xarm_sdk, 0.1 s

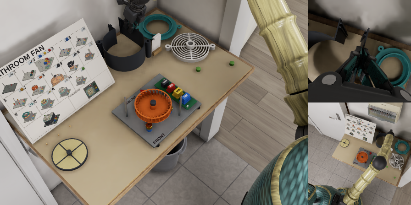R 922 -567 966, 34 -9 -94, -25 -97 1, 3. Base. Camera 242 423 2008, 29 -52 -80, -87 -49 0
arm.set_servo_cartesian([922.1, -566.7, 966.2, 179.7, -20.4, -14.4])
arm.set_gripper_position(20)
base.move(0.0, 0.0, 0.0)

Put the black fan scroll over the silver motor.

arm.set_servo_cartesian([913.2, -559.1, 1013.3, 180.0, -20.3, -14.5])
arm.set_gripper_position(0)
